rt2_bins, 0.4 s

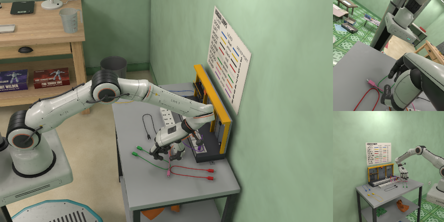R 585 -161 845, -3 -1 -100, -89 46 2, 11, tips 24 44 154, 25 90 157, 9 62 105, -14 57 94, -30 56 84. Base. Camera 66 -1074 2033, 37 66 -65, 89 -45 4

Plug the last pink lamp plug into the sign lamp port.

0 129 119 128 94 141 147 235 128 128 128 128 128 128 128 128 128 128 128 128 128 128 128 128 128 128
